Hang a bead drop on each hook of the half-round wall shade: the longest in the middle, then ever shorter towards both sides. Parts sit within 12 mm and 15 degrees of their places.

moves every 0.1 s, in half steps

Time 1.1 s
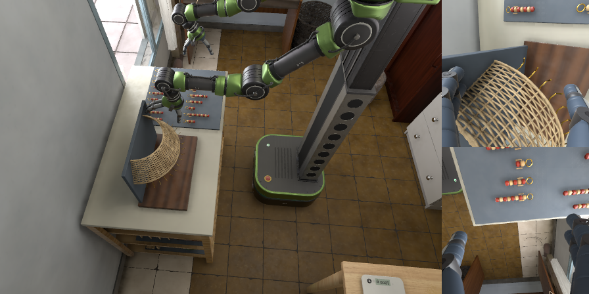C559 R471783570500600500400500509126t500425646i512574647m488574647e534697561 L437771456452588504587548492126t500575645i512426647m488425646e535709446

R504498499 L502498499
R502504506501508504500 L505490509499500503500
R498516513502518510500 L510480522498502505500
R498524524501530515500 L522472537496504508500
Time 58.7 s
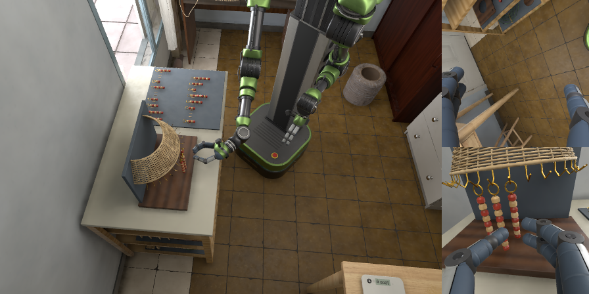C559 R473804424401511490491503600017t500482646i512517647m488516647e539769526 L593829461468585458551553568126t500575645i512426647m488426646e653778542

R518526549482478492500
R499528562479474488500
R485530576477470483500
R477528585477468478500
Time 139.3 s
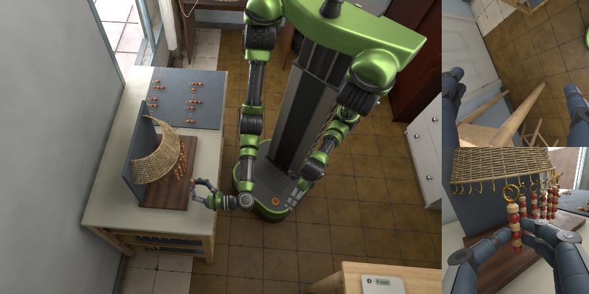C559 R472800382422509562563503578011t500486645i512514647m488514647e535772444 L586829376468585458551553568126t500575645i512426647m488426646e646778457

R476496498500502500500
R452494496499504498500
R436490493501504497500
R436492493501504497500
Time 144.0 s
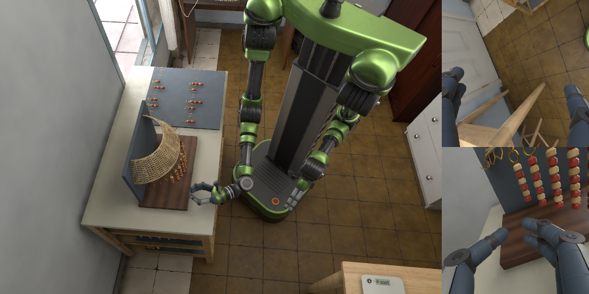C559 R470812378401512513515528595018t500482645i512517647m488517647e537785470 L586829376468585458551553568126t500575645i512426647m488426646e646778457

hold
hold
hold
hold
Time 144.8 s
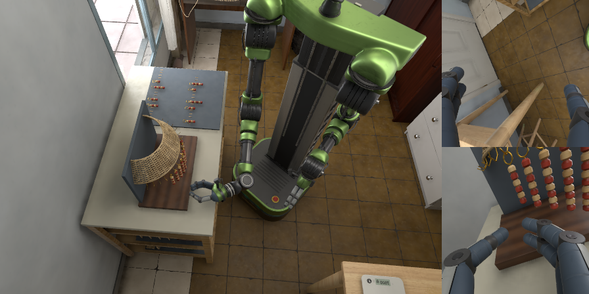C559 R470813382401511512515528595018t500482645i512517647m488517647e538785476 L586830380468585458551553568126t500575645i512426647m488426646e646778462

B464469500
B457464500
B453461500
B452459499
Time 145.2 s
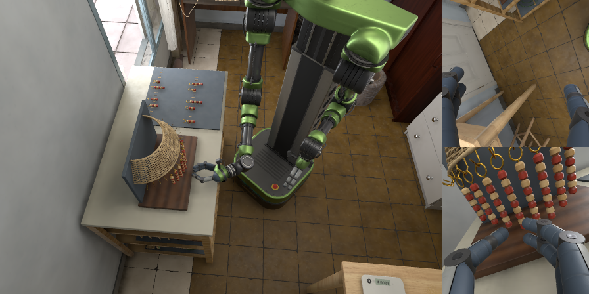C559 R472812407401511512515529595018t500482645i512517647m488517647e540785499 L588829405468585458551553568126t500575645i512426647m488426646e648778486

B452459499
B454461500
R498500501 B458465500
B464470500
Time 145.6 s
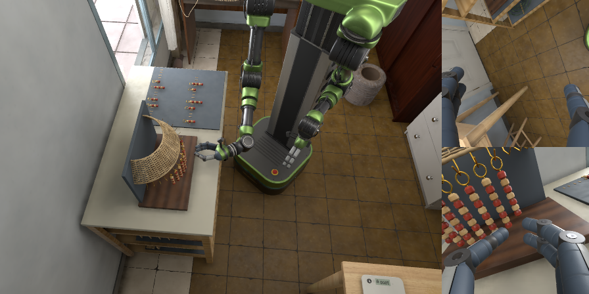C559 R474812434401511512515529595018t500482645i512517647m488517647e542785526 L590829432468585458551553568126t500575645i512426647m488426646e650778512

B472476500
B480483500
B489491500
hold
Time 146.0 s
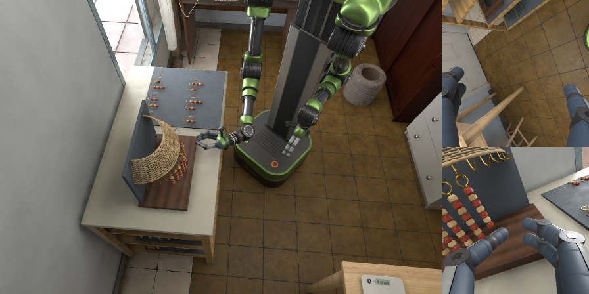C559 R475812447401512512515529595018t500482645i512517647m488517647e543785538 L591829444468585457551553567126t500575645i512426647m488426646e651778524

hold
hold
hold
hold
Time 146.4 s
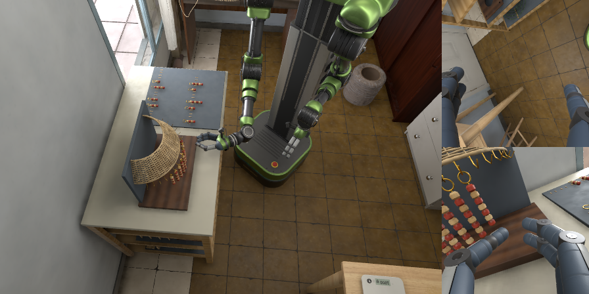C559 R475813445401511512515528595018t500482645i512517647m488517647e543785538 L591830443468585458551553568126t500575645i512426647m488426646e651778524

hold
hold
hold
hold
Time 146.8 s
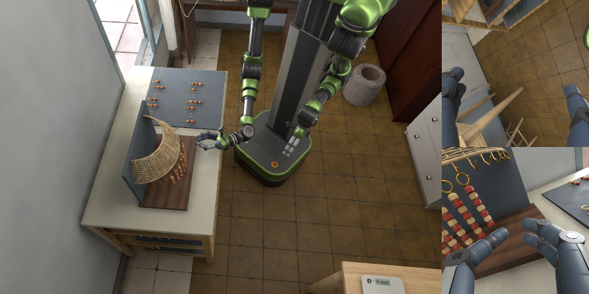C559 R475813446401511512515528595018t500482645i512517647m488517647e543785538 L591829444468585458551553568126t500575645i512426647m488426646e651778524

hold
hold
R488502513497492499500
R475504524494482496500
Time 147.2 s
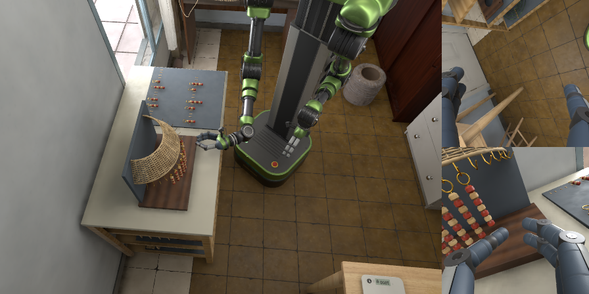C559 R474813446401512511514529595018t500482645i512517647m488517647e543786539 L591829443468585458551553568126t500575645i512426647m488426646e651778524

R462506541493472492500
R457506552492466490500
R456504561491464486500
R458502566492464484500
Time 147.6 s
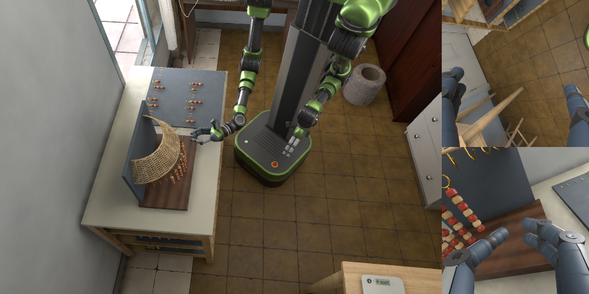C559 R467814454402518491498533594018t500482645i512517647m488517647e543789556 L591829444468585458551553568126t500575645i512426647m488426646e651778524

R463500569493466479500
R467500574494470477500
R474498575496474472500
R479498578497476469500
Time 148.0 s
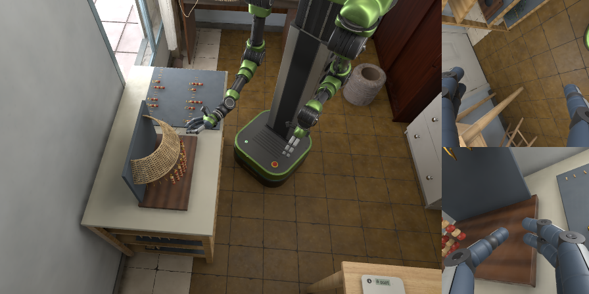C559 R460815466410532472485538591018t500482645i512517647m488517647e550789572 L591829444468585458551553568126t500575645i512426647m488426646e651778524

R484496578499480467500
R487498577500482464500
R492500577504486463500
R496500578505488462500
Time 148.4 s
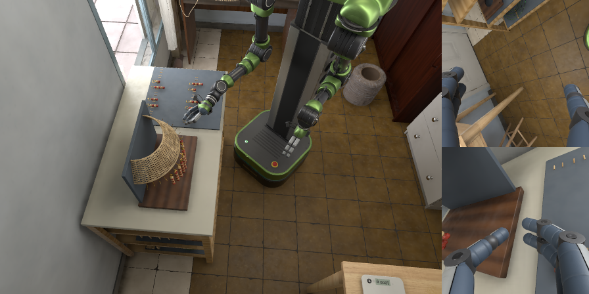C559 R458815480423550461483542589018t500482645i512517647m488517647e558788578 L591829444468585458551553568126t500575645i512426647m488426646e651778524

R502500578509490461500
R504500575513494459500
R507500574517496458500
R511500571519498457500
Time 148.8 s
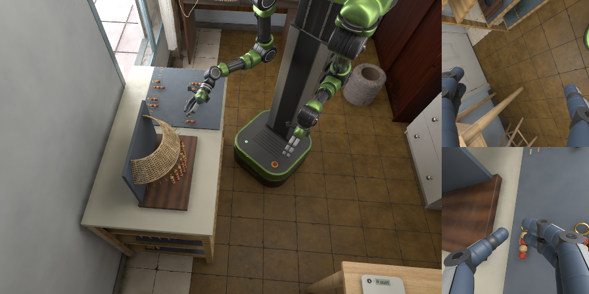C559 R459815494440570462489539591018t500482645i512517647m488517647e563788577 L591829444468585458551553568126t500575645i512426647m488426646e651778524

R512500570521500458500
R515502567524502460500
R517502564524504460500
R517504560524504460500
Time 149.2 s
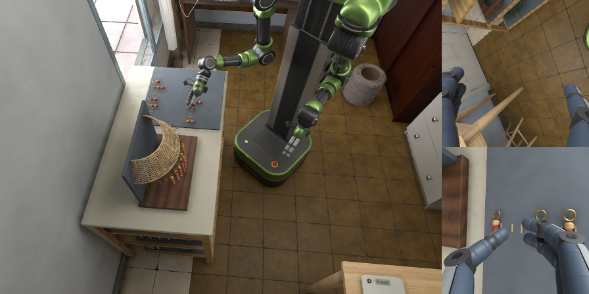C559 R462816506460588473498528596018t500482645i512517647m488517647e561788572 L591829444468585458551553568126t500575645i512426647m488426646e651778524

R517508558524504461500
R517514553524504461500
R517520547524504461500
R515520541523504464500
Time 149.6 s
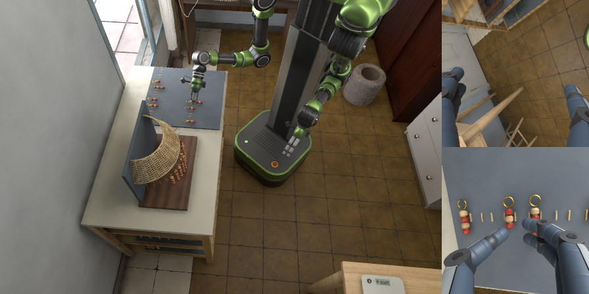C559 R465819517483598488506513599018t500482645i512517647m488517647e554789569 L591829444468585458551553568126t500575645i512426647m488426646e651778524

R512518534521502469500
R510514528516502475500
R508508516511502483500
hold
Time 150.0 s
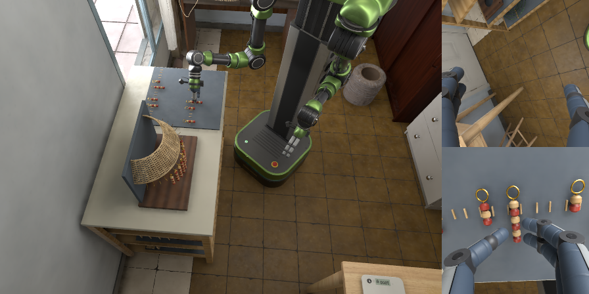C559 R467822522499600499509501600018t500482645i512517647m488517647e548790567 L591829444468585458551553568126t500575645i512426647m488426646e651778524

hold
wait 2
R501500502
R501502502
R502512499
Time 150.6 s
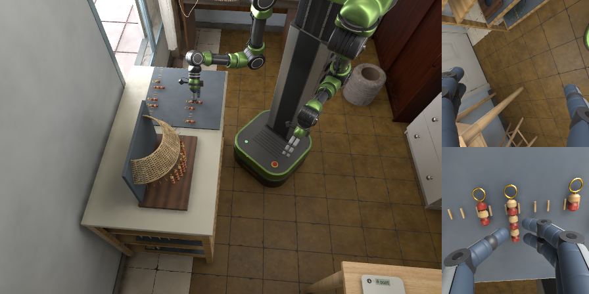C559 R467822522500600500509500600018t500482645i512517647m488517647e548790566 L591829444468585458551553568126t500575645i512426647m488426646e651778524

R505522496
R505528496
R504528499
R502522499
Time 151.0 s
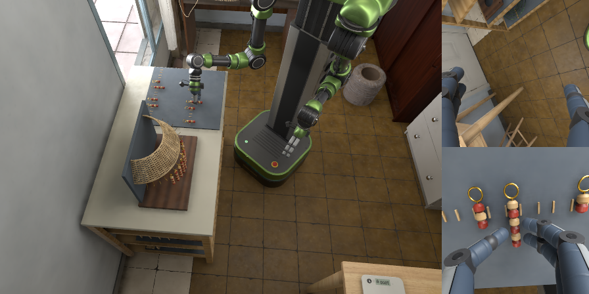C559 R468826522500600500509500600018t500482645i512517647m488517647e549790567 L591829444468585458551553568126t500575645i512426647m488426646e651778524

R500516500
hold
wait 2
Ri500499500m500498500
Rt500504499i500496499m500496499
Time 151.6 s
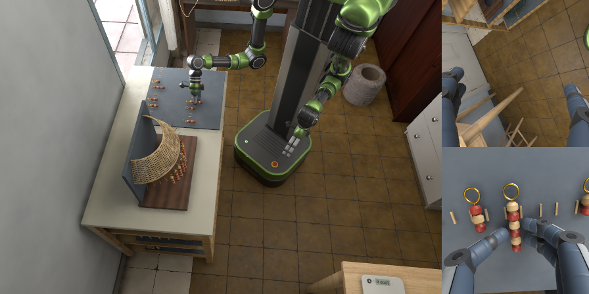C559 R468828522500600500509500600018t500482645i512517647m488517647e549790567 L591829444468585458551553568126t500575645i512426647m488426646e651778524

Rt500505498i500495498m500495498
hold
Rt500503499i500497499m500496499
hold
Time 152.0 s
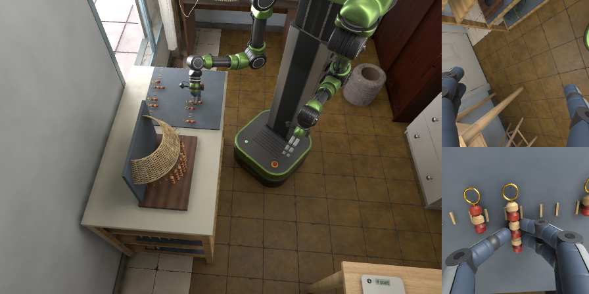C559 R468829522500600500509500600011t500486644i512513645m488514646e549790567 L591829444468585458551553568126t500575645i512426647m488426646e651778524

R501494497
R500488494
R487486492
R462490490
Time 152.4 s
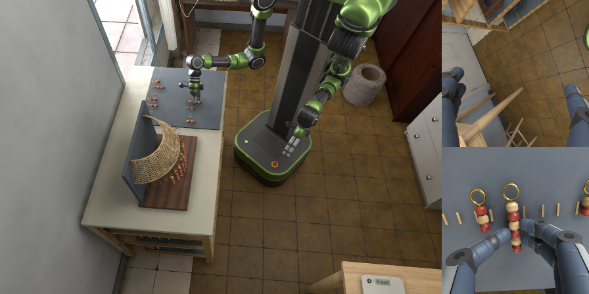C559 R466827521500600500509500600011t500486644i512513646m488513646e548790567 L591829444468585458551553568126t500575645i512426647m488426646e651778524

R455502493
R468514494t500503499
R489514498
R500502500
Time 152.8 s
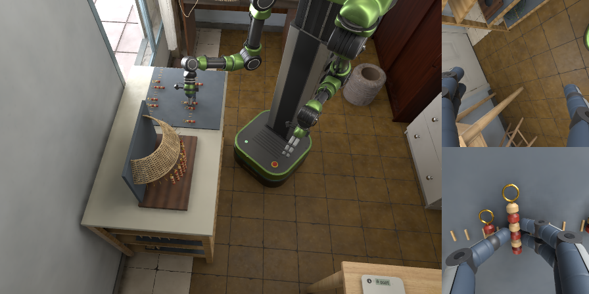C559 R461829520500600500509500600011t500486644i512513646m488513646e543790565 L591829444468585458551553568126t500575645i512426647m488426646e651778524

R503480501
R503460501
R501456502
R501472502
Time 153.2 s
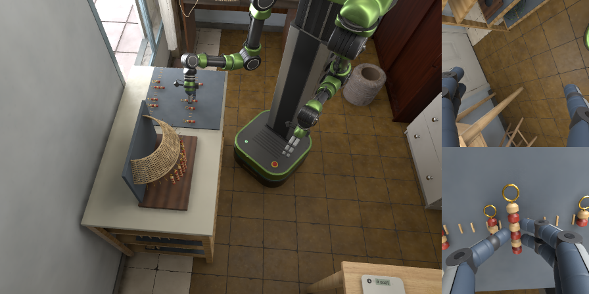C559 R461823520500600500509500600011t500486644i512513646m488513646e542790564 L591829444468585458551553568126t500575645i512426647m488426646e651778524

hold
hold
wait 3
R501500497
hold
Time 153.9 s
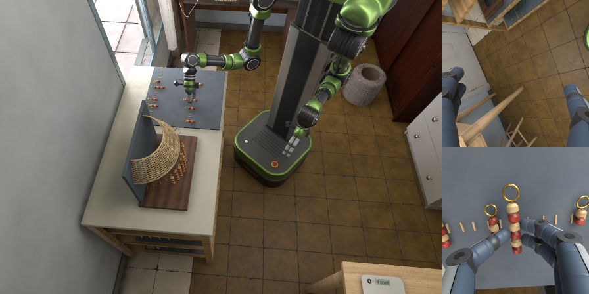C559 R461822520500600500509500600011t500486644i512513646m488513646e541790564 L591829444468585458551553568126t500575645i512426647m488426646e651778524

hold
hold
R501492491495496510500
R499486479492492520500t500502500m500499500
R499482467489488529500i500499500
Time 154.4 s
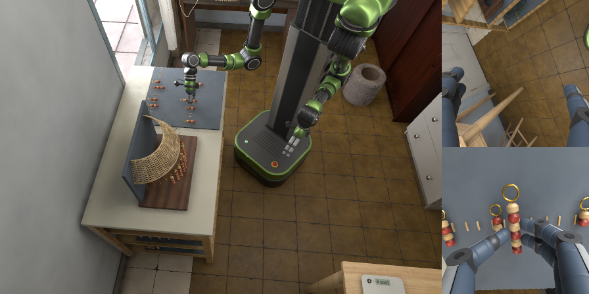C559 R461821518495600497507503600011t500486644i512513646m488514646e543790565 L591829444468585458551553568126t500575645i512426647m488426646e651778524

R498478458489486534500
R498476452486484537500
R497476446486482539500i500498500
R498476441484482540500m500498499
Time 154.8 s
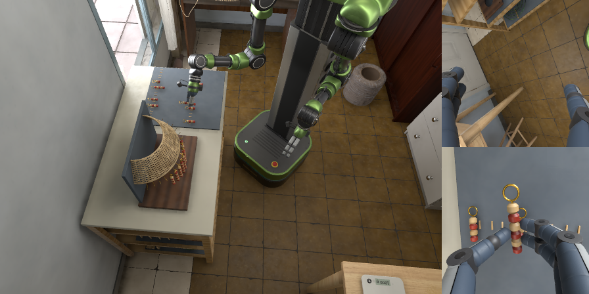C559 R460817509474596488495511599011t500486645i512514646m488514646e549790567 L591829444468585458551553568126t500575645i512426647m488426646e651778524

R499476437484482540500
R500476434484484540500
R503476431484484540500
R504476428484484540500m500498500
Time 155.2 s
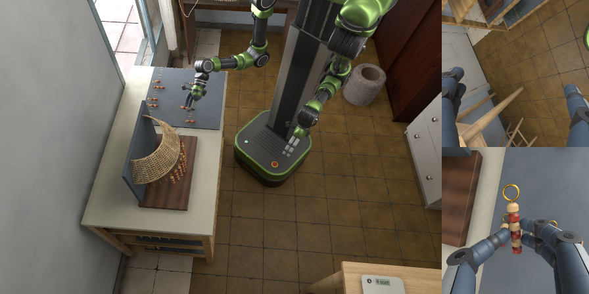C559 R459813497453585476481517597011t500486645i512514647m488514646e553789570 L591829444468585458551553568126t500575645i512426647m488426646e651778524

R504478428484484540500
R506478428485484541500
R508478427485484541500
R510478426485484541500
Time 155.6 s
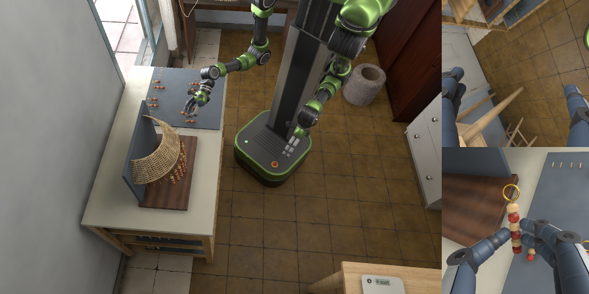C559 R459808483436568463467519592011t500486645i512514647m488514647e555789573 L591829444468585458551553568126t500575645i512426647m488426646e651778524

R512480426487486541500
R513480423488488543500
R515480422488488543500
R515480424490490544500
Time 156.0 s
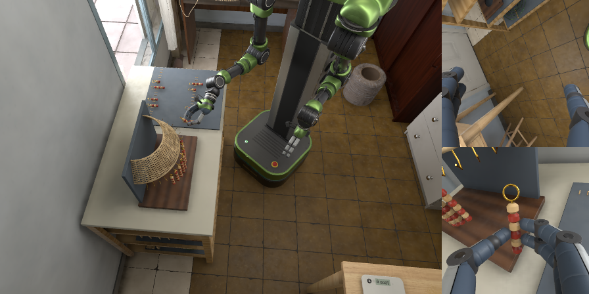C559 R461804469425546453455516588011t500486645i512514647m488514647e553789574 L591829444468585458551553568126t500575645i512426647m488426646e651778524

R517480428490492544500
R518480432492494543500
R517480436493496541500
R516482445496498536500
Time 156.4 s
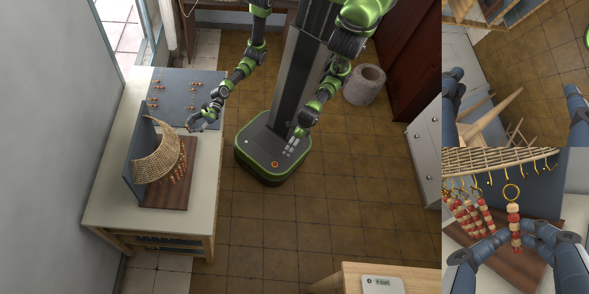C559 R464800456417522448448507585011t500486645i512514647m488514647e549789571 L591829444468585458551553568126t500575645i512426647m488426646e651778524

R512484455498500529500
R508490474498500518500
R504494488499500509500
hold
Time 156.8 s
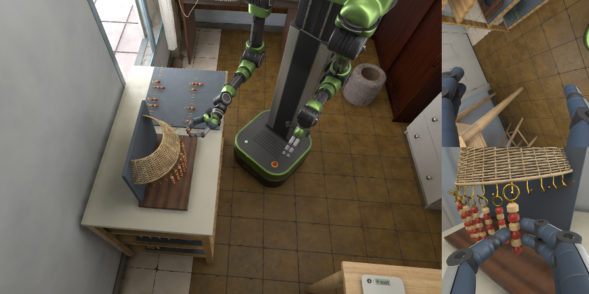C559 R465798449415510448448501585011t500486645i512514647m488514647e547790568 L591829443468585458551553568126t500575645i512426647m488426646e651778524

hold
R501498502
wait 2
R485502493
R471504485
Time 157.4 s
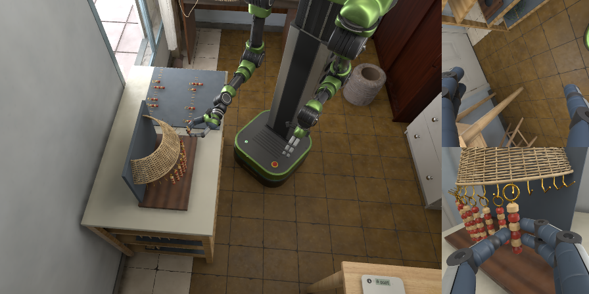C559 R465798449415510448448501585011t500486645i512514647m488514647e547790567 L591829444468585458551553568126t500575645i512426647m488426646e651778524

R465504481
R468504482
R473506484
R476508487
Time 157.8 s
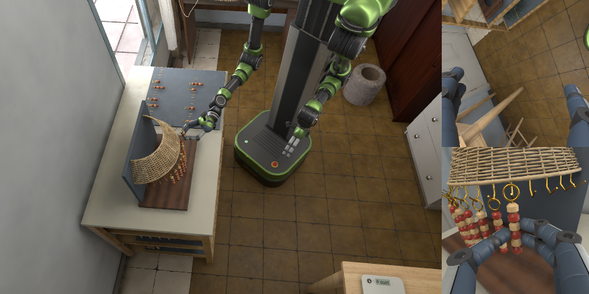C559 R459799445415510448448501585011t500486645i512514647m488514647e544790562 L591829443468585458551553568126t500575645i512426647m488426646e651778524

R481512490
R485512493
R488514496
R492512496
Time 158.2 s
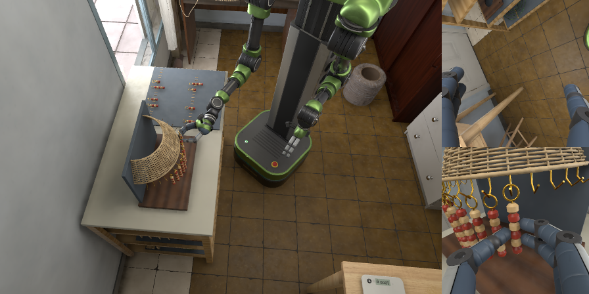C559 R456802444415510448448501585011t500486645i512514647m488514647e542789559 L591829444468585458551553568126t500575645i512426647m488426646e651778524

R495508498
hold
hold
hold
R505498502
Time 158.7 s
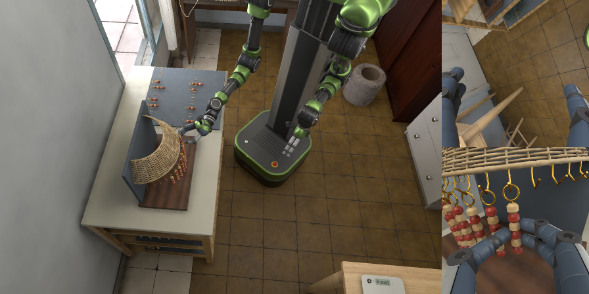C559 R455803443415510448448501585011t500486645i512514647m488514647e541789558 L591829444468585458551553568126t500575645i512426647m488426646e651778524

R508498505t500501500i500499500m500499500
R516498509t500499500i500501500m500501500
R524498515t500498500i500502500m500502500
R541498526t500498500i500502500m500502500
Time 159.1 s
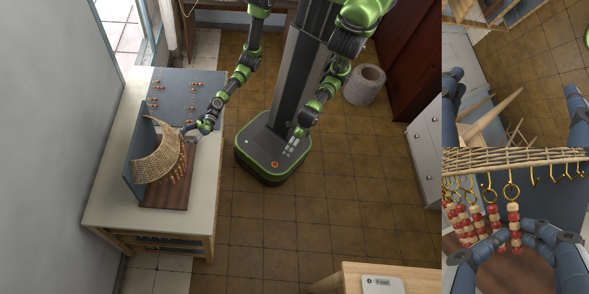C559 R457803444415510448448501585013t500485645i512515647m488515647e542789560 L591829443468585458551553568126t500575645i512426647m488426646e651778524

R554500538499500498500
R551504552499500492500i500502500m500502500
R536510564500500481500t500499500
R517514577502500471500
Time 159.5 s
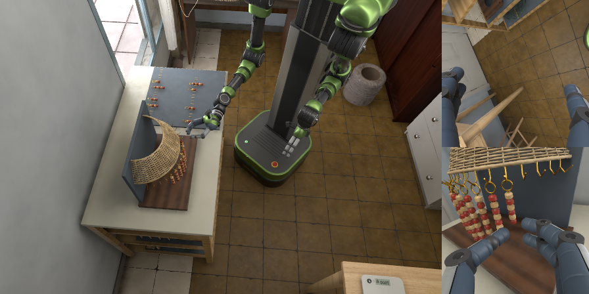C559 R466804453416514448448504585016t500483645i512517647m488517647e548790570 L591829444468585458551553568126t500575645i512426647m488426646e651778524

R501516587504502464500
R489518593507504459500
R480516599508506457500t500499501
R475514602510508456500
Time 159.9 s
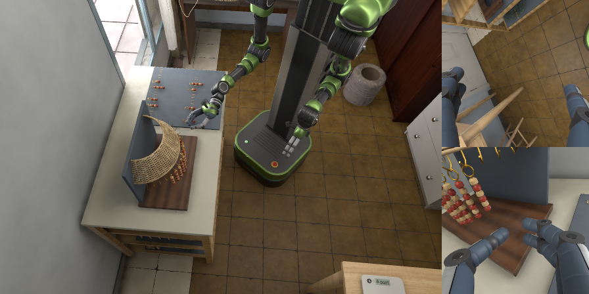C559 R464808469421536450451513586018t500483645i512517647m488517647e556788577 L591829444468585458551553568126t500575645i512426647m488426646e651778524

R475512607512508457500
R475510609513510459500
R478510610515512459500
R480510611515514459500
